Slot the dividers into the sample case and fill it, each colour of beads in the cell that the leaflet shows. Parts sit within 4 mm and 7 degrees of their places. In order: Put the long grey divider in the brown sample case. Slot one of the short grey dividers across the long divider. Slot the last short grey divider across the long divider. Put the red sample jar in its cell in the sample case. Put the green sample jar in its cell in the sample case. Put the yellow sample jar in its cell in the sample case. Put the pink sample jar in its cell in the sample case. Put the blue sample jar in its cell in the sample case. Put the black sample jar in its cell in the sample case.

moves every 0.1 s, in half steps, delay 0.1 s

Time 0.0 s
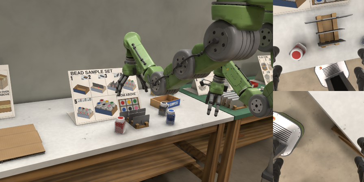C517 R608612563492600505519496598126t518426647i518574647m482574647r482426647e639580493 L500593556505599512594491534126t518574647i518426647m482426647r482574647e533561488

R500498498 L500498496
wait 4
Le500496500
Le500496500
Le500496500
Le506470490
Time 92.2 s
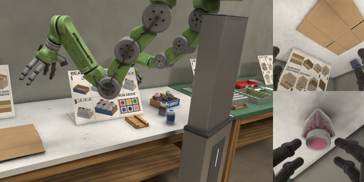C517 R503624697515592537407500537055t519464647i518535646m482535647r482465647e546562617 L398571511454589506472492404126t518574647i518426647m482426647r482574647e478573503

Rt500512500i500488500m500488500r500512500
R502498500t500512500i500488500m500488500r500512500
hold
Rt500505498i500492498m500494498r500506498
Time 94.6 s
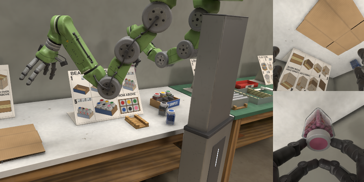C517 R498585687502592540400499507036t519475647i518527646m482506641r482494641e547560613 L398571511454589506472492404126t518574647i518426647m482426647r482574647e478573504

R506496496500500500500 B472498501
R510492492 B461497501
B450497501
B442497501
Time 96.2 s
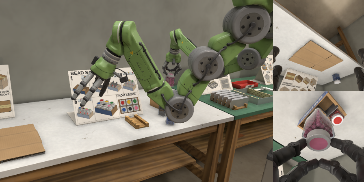C517 R561584638502592540400499506036t519475647i518527646m482506641r482494641e609559566 L463570461454588506473492404126t518574647i518426647m482426647r482574647e541573456

hold
hold
hold
hold
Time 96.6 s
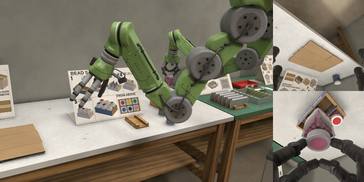C517 R559585639502592540400500506036t519475647i518527646m482506641r482494641e609559565 L461571462454589505473492404126t518574647i518426647m482426647r482574647e541573455

hold
hold
hold
hold
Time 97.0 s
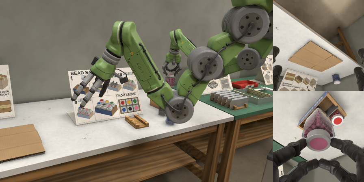C517 R560584638502592540400499506036t519475647i518527646m482506641r482494641e610560565 L463570461454589506473492404126t518574647i518426647m482426647r482574647e542573455

R502510500
R506522496
R510544492
R510556492 L506496496
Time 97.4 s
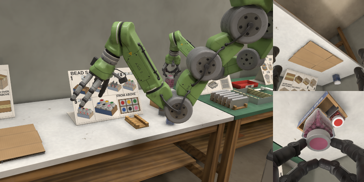C517 R560588638502592540400500506036t519475647i518527646m482506641r482494641e610561564 L462571462454589506473492404126t518574647i518426647m482426647r482574647e542573455

R510554494
R506538496
R504520498
R502506498
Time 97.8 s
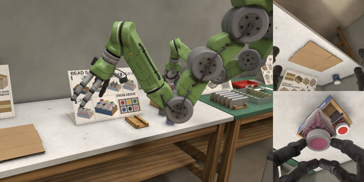C517 R561598637502592540400500506036t519475647i518527646m482506641r482494641e613565562 L462571461454589506473492404126t518574647i518426647m482426647r482574647e542573455

hold
hold
hold
hold
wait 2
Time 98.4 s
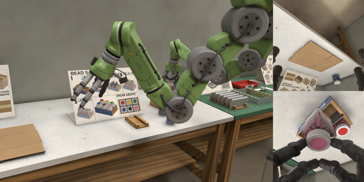C517 R561598637502592540400500506036t519475647i518527646m482506641r482494641e613566562 L462571461454589506473492404126t518574647i518426647m482426647r482574647e542573455

R504498498
hold
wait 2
R507498512
R515498525
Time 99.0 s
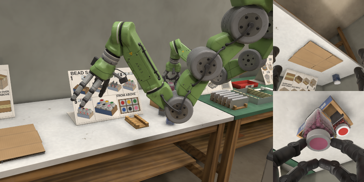C517 R562598637502592540400500506036t519475647i518527646m482506641r482494641e613566561 L462571461454589506473492404126t518574647i518426647m482426647r482574647e542573455

R526498545
R534498559
R539498570
R539500570
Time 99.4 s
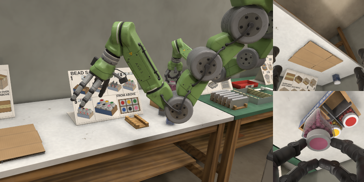C517 R566598647502592540400500506036t519475647i518527646m482506641r482494641e614564566 L462571461454589506473492404126t518574647i518426647m482426647r482574647e542573455

R533504561500502500500
R526510545
R517520527
R509530512
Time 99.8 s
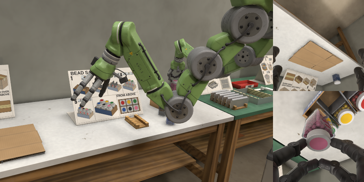C517 R573600659503592539400500507036t519475647i518527646m482506641r482494641e615561573 L462571461454589506473492404126t518574647i518426647m482426647r482574647e542573455

R506536504
R504538500
R502538498
R502538498
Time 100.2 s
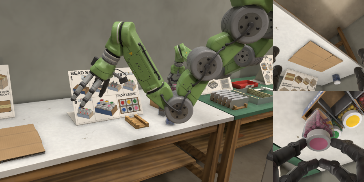C517 R573608660503592539400500507036t519475647i518527646m482506641r482494641e616562573 L462571461454589506473492404126t518574647i518426647m482426647r482574647e542573455

R502538498
R502538498
R502538498
R502536498
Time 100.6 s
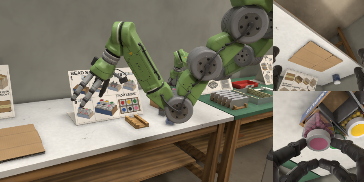C517 R573616660503592539400500507036t519475647i518527646m482506641r482494641e617563573 L462571461454589506473492404126t518574647i518426647m482426647r482574647e542573455

R502532498
R502528498
R502516498
hold
